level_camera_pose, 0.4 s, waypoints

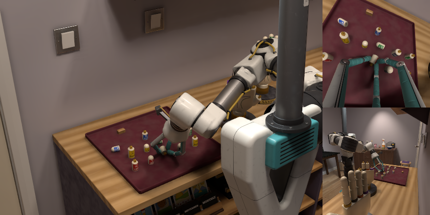R 15 850 1211, -18 83 53, 95 0 32, 14, tips 0 -25 202, 5 4 200, -6 4 201. Base. Camera 873, 0 49 87, 100 1 0
R504713553482583553595500532014t500500500i500500500m500500500 B500500500

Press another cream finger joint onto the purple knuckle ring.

R504702552477587544596513526000t500505499i497494498m502495498
